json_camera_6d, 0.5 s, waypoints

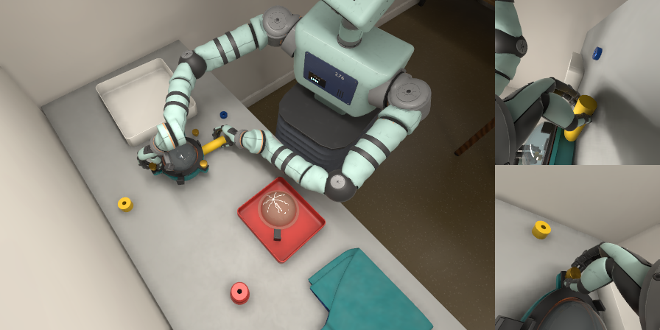R -310 4 1012, 0 48 87, -100 -8 4, 22, tips 14 23 104, 18 58 106, 3 57 106. L -101 -87 1137, -54 41 73, 56 83 -5, 25, tips 14 -20 104, 19 -58 105, 5 -58 105. Base. Camera 979, 1 -48 -88
{"right": {"position": [-0.310, 0.004, 1.012], "rotation": [-0.089, 0.871, -0.483, -0.996, -0.079, 0.040], "gripper": 0.022, "thumb": [0.014, 0.023, 0.104], "index": [0.018, 0.058, 0.106], "middle": [0.003, 0.057, 0.106]}, "left": {"position": [-0.101, -0.087, 1.137], "rotation": [0.626, -0.380, 0.681, 0.558, 0.828, -0.051], "gripper": 0.025, "thumb": [0.014, -0.020, 0.104], "index": [0.019, -0.058, 0.105], "middle": [0.005, -0.058, 0.105]}, "base": [0.000, 0.000, 0.000]}

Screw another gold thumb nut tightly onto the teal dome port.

{"right": {"position": [-0.310, 0.002, 1.013], "rotation": [0.828, 0.491, -0.270, -0.561, 0.725, -0.401], "gripper": 0.032, "thumb": [0.013, 0.017, 0.104], "index": [0.018, 0.062, 0.105], "middle": [0.004, 0.062, 0.106]}, "left": {"position": [-0.102, -0.086, 1.138], "rotation": [0.623, -0.386, 0.681, 0.566, 0.823, -0.050], "gripper": 0.010, "thumb": [0.024, -0.072, 0.066], "index": [0.016, -0.019, 0.082], "middle": [0.004, -0.034, 0.094]}, "base": [0.000, 0.000, 0.000]}
